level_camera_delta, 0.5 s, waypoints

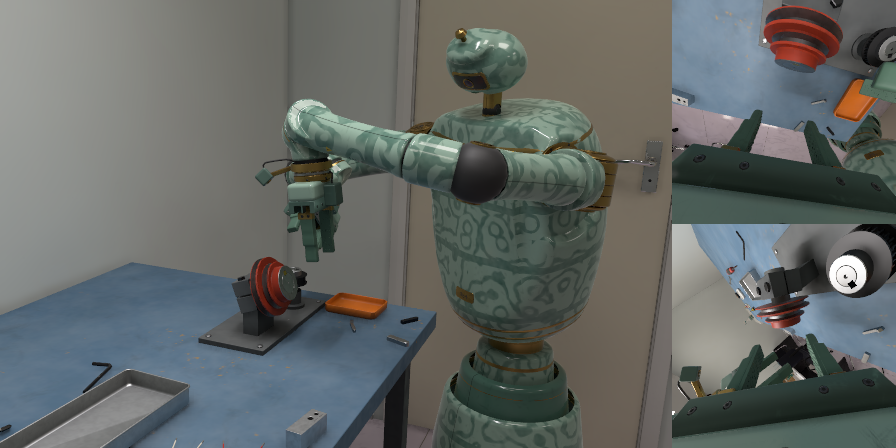R -54 333 1220, -22 48 -85, 46 82 34, 60. L -20 320 1111, 12 99 -7, 37 2 93, 59. Camera 496, 1 24 97, 100 -2 0

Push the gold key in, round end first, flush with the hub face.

R502494506500500500500 L518488492500500498500
